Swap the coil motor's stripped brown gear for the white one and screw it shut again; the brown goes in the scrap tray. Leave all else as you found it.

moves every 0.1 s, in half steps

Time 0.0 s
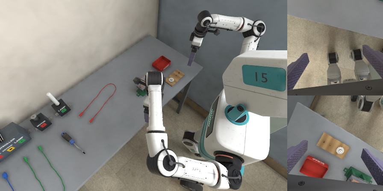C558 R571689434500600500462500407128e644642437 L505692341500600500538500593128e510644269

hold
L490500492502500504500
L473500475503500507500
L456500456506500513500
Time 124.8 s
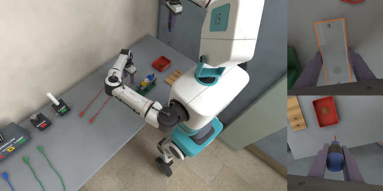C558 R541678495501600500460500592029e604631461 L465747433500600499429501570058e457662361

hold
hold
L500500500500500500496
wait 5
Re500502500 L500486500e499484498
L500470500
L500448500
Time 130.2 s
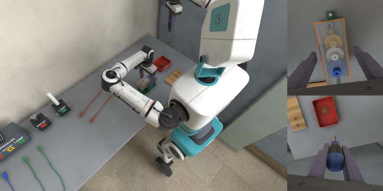C558 R541678495501600500460500592029e604631461 L499729418500600500428500570088e456648358

R489500476500490500500 L500474500
R478500453500478500500 L498450496
R466500430500466500500 L488428488
R458500412500458500500 L473420479
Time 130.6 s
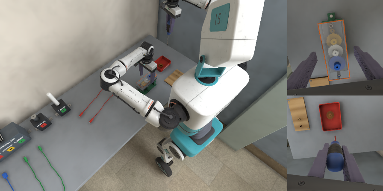C558 R536678486501600501445500584029e604631461 L498719417500600500428500570088e455643355

R453502403498454501500 L449444460500502500500e475470441
R453502401498454501500 L428472443500502500466
R453502401498454501500e469488490 L418488436500502500500
R453502403499454498500 L417492434
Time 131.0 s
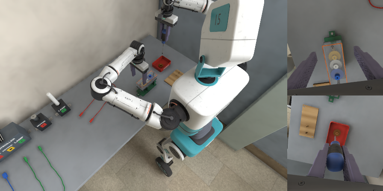C558 R526679464500600501419500559029e599629459 L483711406500600501429500571088e448640339

R456500404499454498500 L417494434498502501500
R453502403498454501500 L417496434498504501500
R454502404498456501500 L417496434
R457502410500458500500 L417494434498502501500
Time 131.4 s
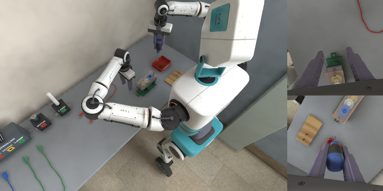C558 R516679442501600501404500528029e588628455 L465709391501600501431500572054e443644318

R464500426500464500500 L417494434e498510418
R475500445498474501500 L417494434499502503500
R488500473498486501500 L420494435
R497502493 L424496440498502501500
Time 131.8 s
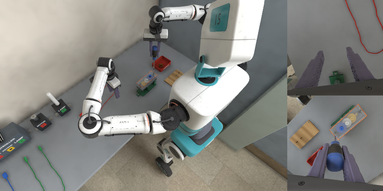C558 R510680430500600501400500507029e580627452 L447708376500600501432499573054e444647301

L436496452
L456496465500502500500
L476498482
L493500494
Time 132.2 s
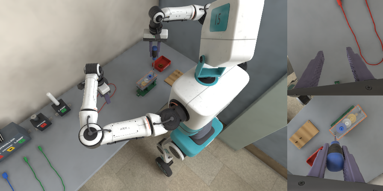C558 R510680430500600501400500507029e580628452 L436707368500600501433500574054e445650293

hold
hold
R500512500 L500500500
R501526502
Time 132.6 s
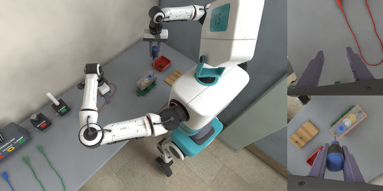C558 R510681430500600501400500507029e580628452 L436707368500600501433500574054e445650293

R501534502
R501534502
R500526500e504506505
R499520498500510500500
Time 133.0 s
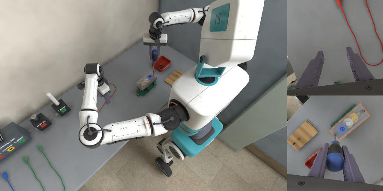C558 R510688430500600501400500507029e580631453 L436707368500600500433500574054e445650293

R500510500500550500500
R500504500500592500500
R500504500500610500500
R500502500500614500500e504476489
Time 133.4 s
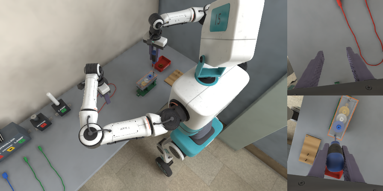C558 R510689430501600501421500561029e581628453 L436707368500600500433500574054e445650293

R500502500500614500500
R500502500500614500500
R500502500500614500500
R500502500502614499500e504472485
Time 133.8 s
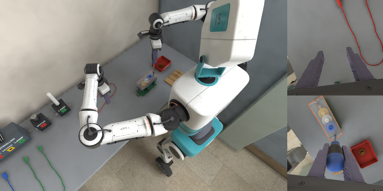C558 R510689430501600499497501600029e582624450 L436707368500600500433500574054e445650293

R500502500502614499500
R500502500500614500500
R500502500500614500500e504472480
R500502500500614500500
